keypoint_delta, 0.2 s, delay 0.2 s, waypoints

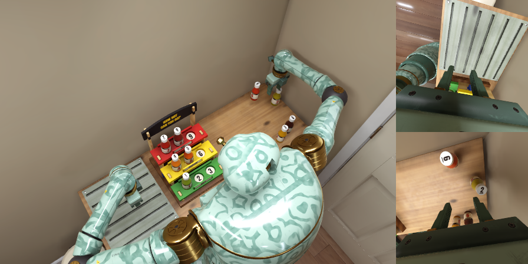R 361 1238 942, -1 100 -3, 82 2 57, 52. L -259 1183 376, 1 100 0, -56 1 83, 39. Base. Camera 2168, -1 87 49, 100 1 0

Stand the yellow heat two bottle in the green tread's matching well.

R541510533501501502499500504 L500500499499499502498500501 B500500500
